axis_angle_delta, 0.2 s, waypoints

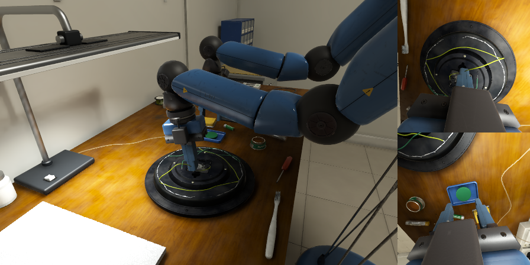R 611 -135 88, 0 0 -100, 100 -1 0, 53. L 553 134 68, -20 3 -98, 96 18 -19, 0. Camera 319 600 428, 37 -81 -46, -91 -41 -2

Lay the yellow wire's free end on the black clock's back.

right position: 0.0 0.0 0.0; rotation: 0.66 -0.48 0.57 0.5
left position: -1.0 -1.7 -0.1; rotation: 0.09 0.08 0.99 13.1
